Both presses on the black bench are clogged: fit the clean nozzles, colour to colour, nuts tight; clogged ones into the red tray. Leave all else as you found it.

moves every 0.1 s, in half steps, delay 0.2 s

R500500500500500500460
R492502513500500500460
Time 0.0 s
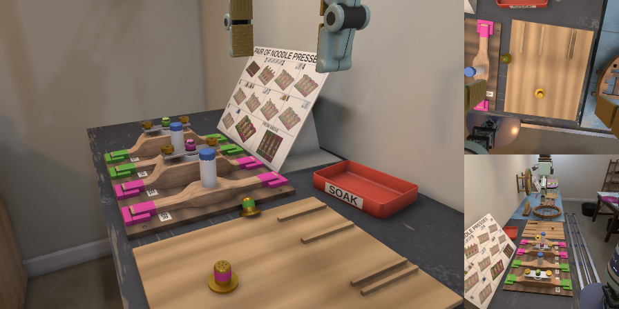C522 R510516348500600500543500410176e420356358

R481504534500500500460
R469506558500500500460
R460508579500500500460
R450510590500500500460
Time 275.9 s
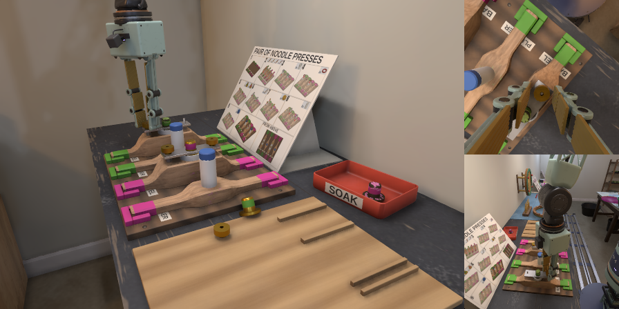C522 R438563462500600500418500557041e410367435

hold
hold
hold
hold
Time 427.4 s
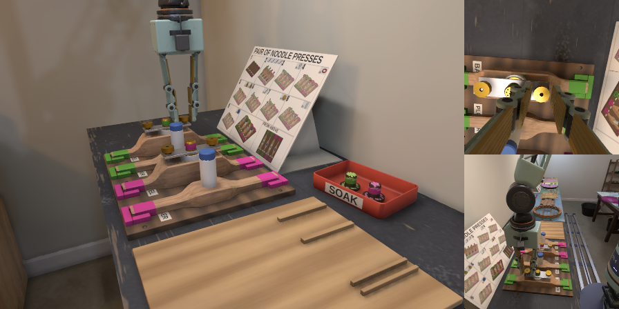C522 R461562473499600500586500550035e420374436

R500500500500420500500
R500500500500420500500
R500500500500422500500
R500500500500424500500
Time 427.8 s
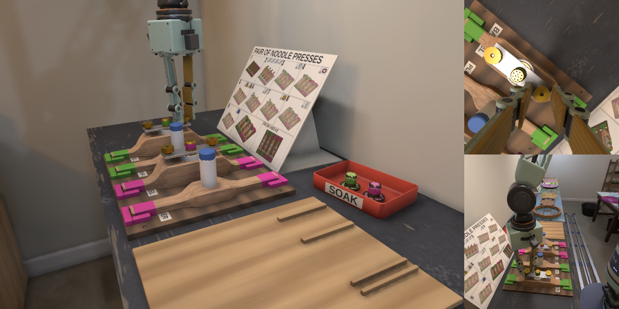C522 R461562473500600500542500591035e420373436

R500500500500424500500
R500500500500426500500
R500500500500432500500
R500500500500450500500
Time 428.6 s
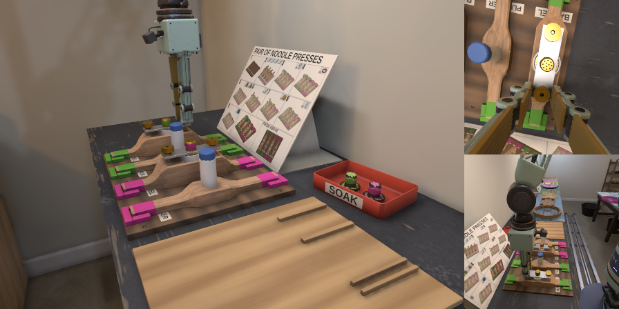C522 R461562473500600500454500589035e420373436

hold
hold
hold
hold
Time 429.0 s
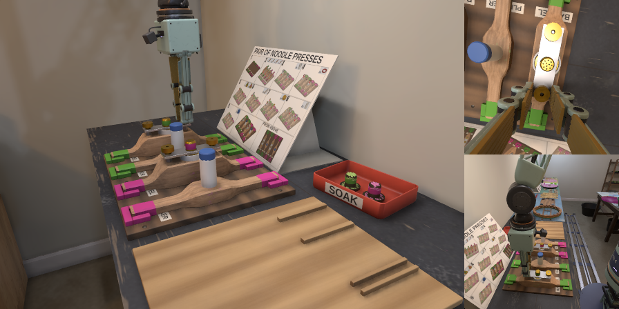C522 R461562473500600500455500589026e420374436

hold
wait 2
R500500500500526500500
R500500500500554500500
R500500500500568500500
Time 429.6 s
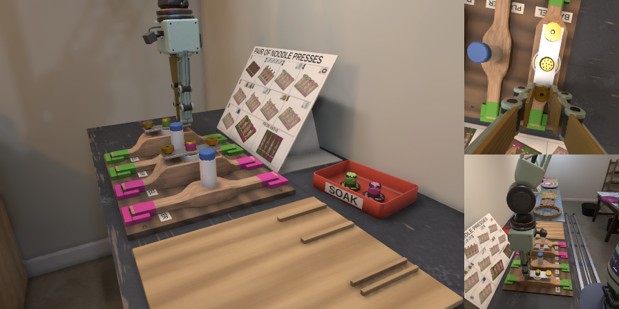C522 R461562473500600500462500593025e420374436

R500500500500574500500
R500500500500576500500
R500500500500578500500
R500500500500578500500
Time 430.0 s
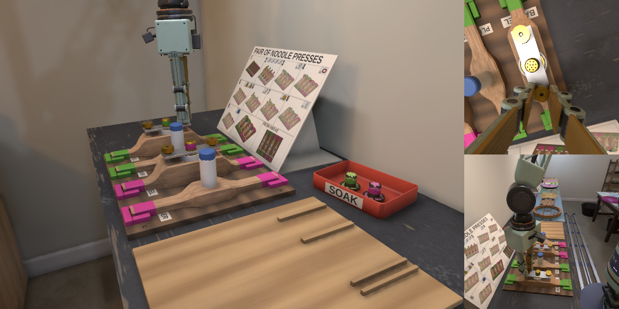C522 R461562473500600500517500599025e420374436

R500500500500576500500
R500500502500578500500
R500500502500580500500
R500500500500580500500
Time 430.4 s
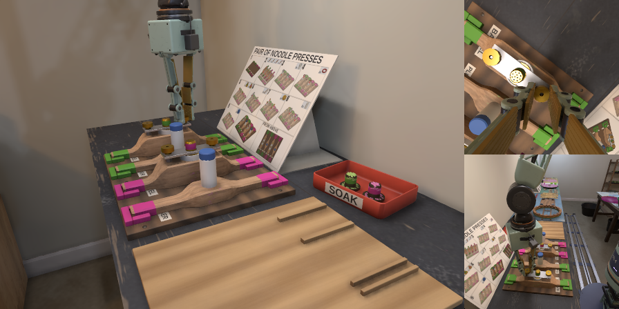C522 R461562473500600500570500571025e420374436

R500500500500578500500
R500500500500578500500
R500500502500576500500
R500500500500576500500
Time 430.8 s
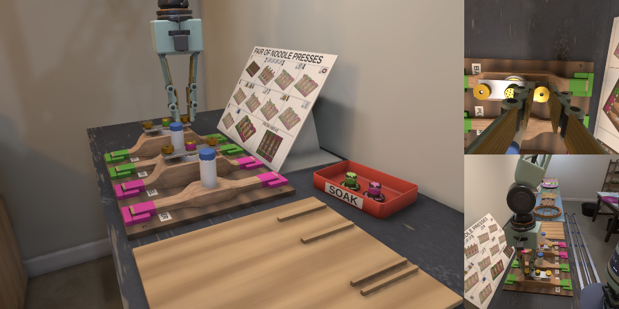C522 R461562473500600500598500518025e420374436

R500500500500578500500
R500500500500578500500
R500500502500578500500
R500500502500580500500
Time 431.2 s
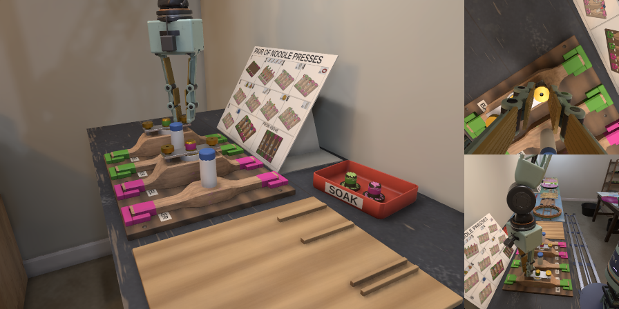C522 R461562473500600500591500459025e420374436

R500500500500580500500
R500500500500576500500
R500500500500576500500
R500500500500578500500
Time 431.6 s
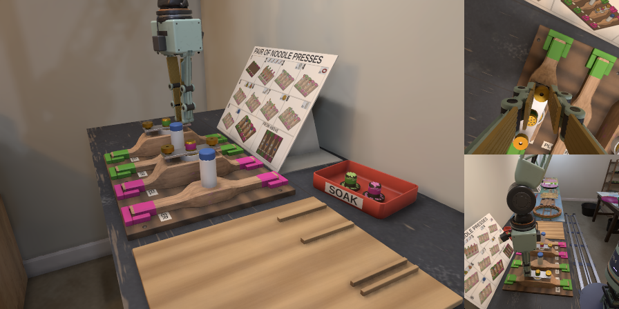C522 R461563473500600500552500414025e420374437

R500500500500578500500
R500500500500576500500
R500500500500576500500
R500500500500578500500
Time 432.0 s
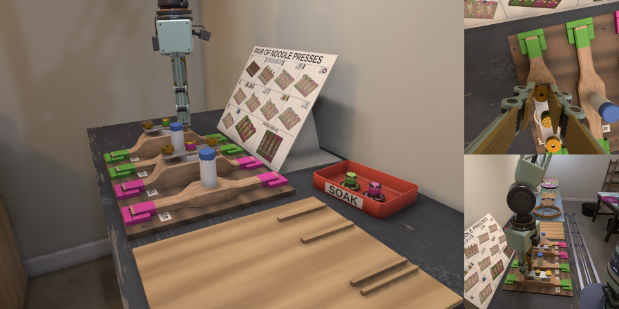C522 R461563473500600500494500400025e420374436

R500500500500578500500
R500500500500580500500
R500500500500580500500
R500500500500578500500
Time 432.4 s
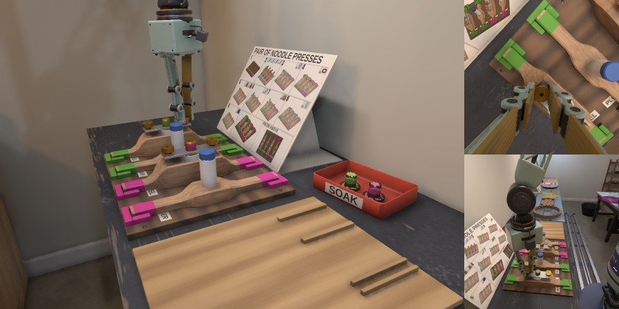C522 R461563473500600500438500422025e420374436

R500500500500576500500
R500500500500576500500
R500500500500578500500
R500500500500578500500
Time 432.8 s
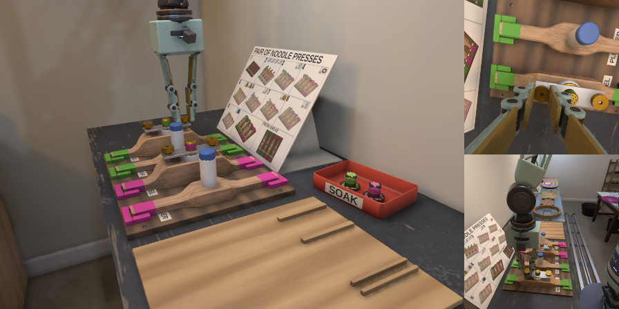C522 R461563473500600500404500471025e420374437

R500500500500572500500
R500500500500564500510
R500500500500544500500
hold
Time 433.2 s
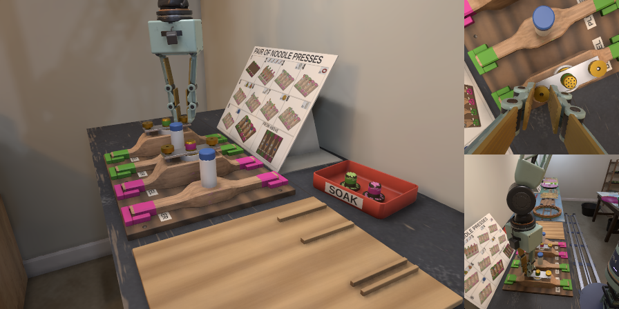C522 R461563473500600500403500526025e420374437

hold
hold
hold
hold
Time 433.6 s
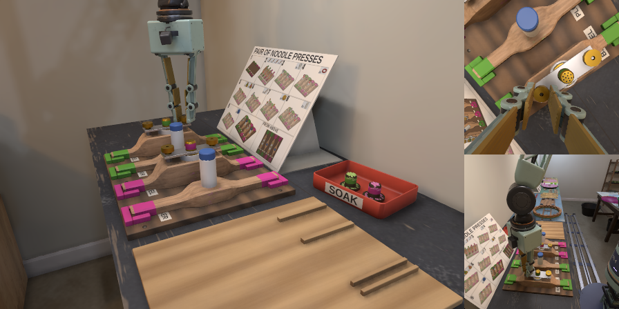C522 R461563473500600500406500533035e420374437

R500500500500482500500
R500500500500456500500
R500500500500436500500
R500500500500426500500
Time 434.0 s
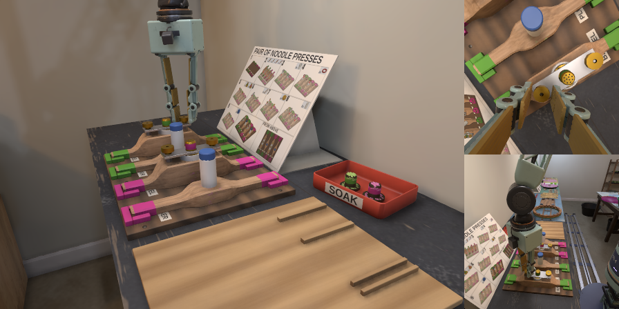C522 R461563473500600500401500517035e420374437

R500500500500422500500
R500500500500422500500
R500500500500424500500
R500500500500424500500
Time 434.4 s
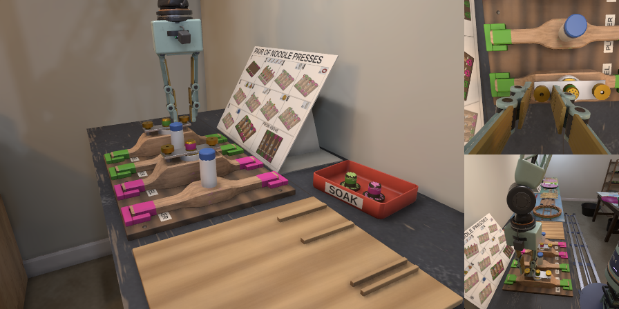C522 R461563473500600500409500460035e420374436

R500500500500422500500
R500500500500420500500
R500500500500420500500
R500500500500422500500
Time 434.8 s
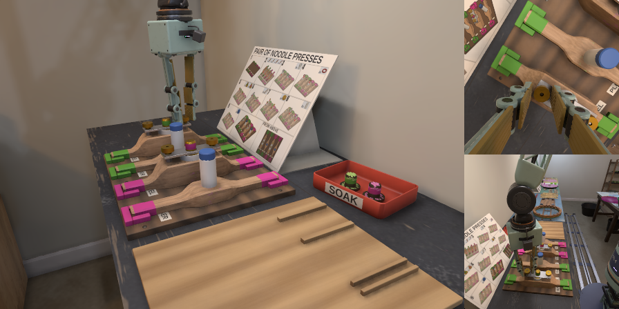C522 R461563473500600500448500415035e420374436

R500500500500424500500
R500500500500424500500
R500500500500422500500
R500500500500422500500
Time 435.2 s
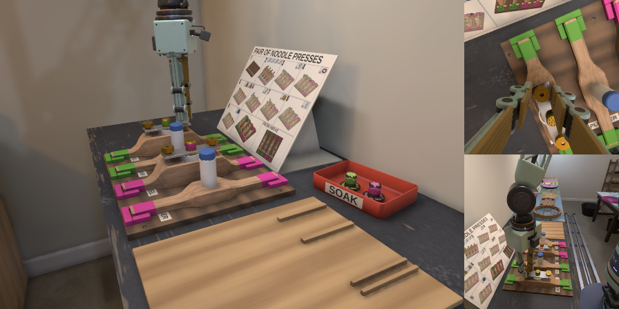C522 R461563473500600500506500400035e420374436

R500500500500424500500
R500500500500424500500
R500500500500422500500
R500500500500422500500
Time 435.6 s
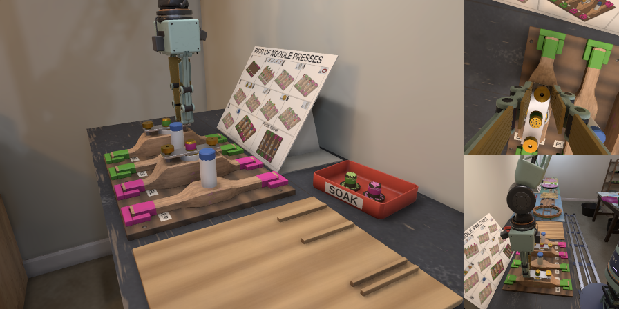C522 R461563473500600500561500421035e420374436

R500500500500420500500
R500500500500422500500
R500500500500422500500
R500500500500422500500
